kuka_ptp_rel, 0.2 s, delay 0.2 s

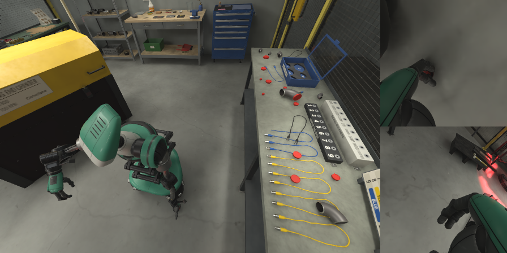R joints 70 62 -7 142 80 -100 37, 461 -196 818, 0 1 -100, 93 38 1, 42, tips 15 18 124, 23 75 125, 6 75 125, -10 40 66, -22 39 59. L joints 43 14 -114 22 6 -12 -60, 305 293 65, 70 20 -69, 68 13 72, 96, tips 15 37 106, 21 -130 107, 4 -112 124, -13 -132 104, -28 -72 110. Torso joints 17. Base. Camera 546 583 1647, -62 -22 -75, -26 96 -7

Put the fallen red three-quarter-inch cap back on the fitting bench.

R: PTP_REL {A1 0.00, A2 0.03, A3 0.10, A4 0.03, A5 0.08, A6 -0.02, A7 0.01}
L: PTP_REL {A1 0.28, A2 0.21, A3 -0.02, A4 0.38, A5 0.71, A6 -0.10, A7 -0.71}
L: SET_middle({middle_x 0.0, middle_y -1.2, middle_z -0.7})
